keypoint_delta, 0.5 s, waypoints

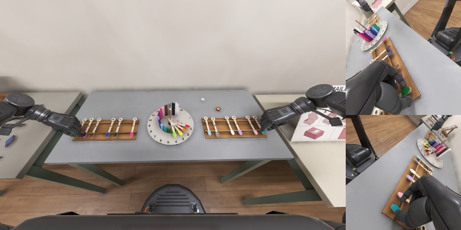R 466 489 310, 0 100 0, -100 0 -9, 8, tips 15 30 124, 15 64 125, 6 43 74, -10 40 66, -21 39 60. L -490 512 291, 0 100 0, -100 0 5, 12, tips 15 -28 124, 15 -65 125, 6 -44 74, -10 -40 66, -21 -38 59. Base. Head 0 49. Camera 1388, 0 77 64, 100 0 0

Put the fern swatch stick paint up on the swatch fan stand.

R500500500504500501495500500t500500500i500500500m500500500r500500500l501500499 L500500500512500499488500501t500493500i501509500m500500500r500500500l500500500 B500500500 E500499
